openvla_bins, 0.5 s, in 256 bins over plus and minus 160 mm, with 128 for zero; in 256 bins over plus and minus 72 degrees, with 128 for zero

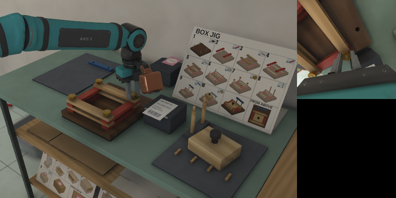R -57 -18 1208, 1 84 54, 84 -30 46, 25. Base. Camera 730, -1 -84 -54

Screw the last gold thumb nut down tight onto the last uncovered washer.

128 128 128 128 139 136 0 128 128 128
